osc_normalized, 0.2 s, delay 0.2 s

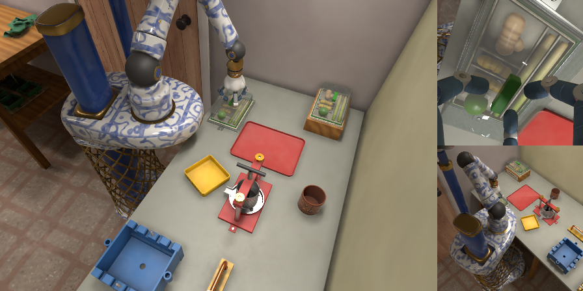R 321 228 57, 2 -1 -100, 97 -25 2, 41, tips 0 -35 134, 22 13 132, -22 13 133. Base. Camera 446 -669 882, -13 61 -78, 98 21 0

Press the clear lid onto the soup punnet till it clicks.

[0.000, 0.001, 0.199, 0.000, 0.000, 0.000, 0.48, 0.000, 0.028, -0.003, 0.000, 0.000, 0.000, 0.000, 0.000, 0.000, 0.000, 0.000, 0.000]
